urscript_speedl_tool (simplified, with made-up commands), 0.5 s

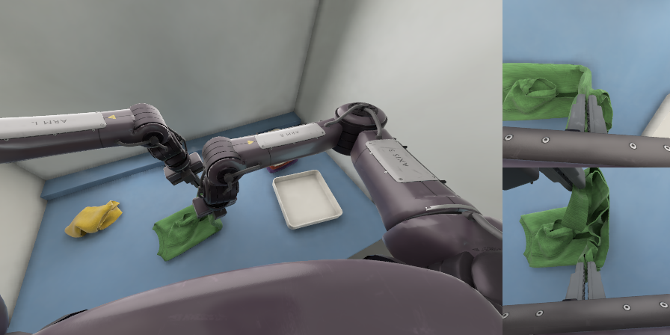R -127 521 212, -29 95 13, 85 19 49, 4. L -193 522 314, 14 99 4, 87 -14 48, 3. Base. Camera 688, 0 81 59, 100 0 0

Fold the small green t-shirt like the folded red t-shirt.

right: speedl(in_tool([-0.010, -0.128, 0.029, 0.10, 0.01, -0.02]), a=5)
right: rq_move(245)
left: speedl(in_tool([-0.004, -0.144, -0.018, -0.07, 0.02, -0.03]), a=5)
left: rq_move(244)
set_base([0.000, 0.000, 0.000])
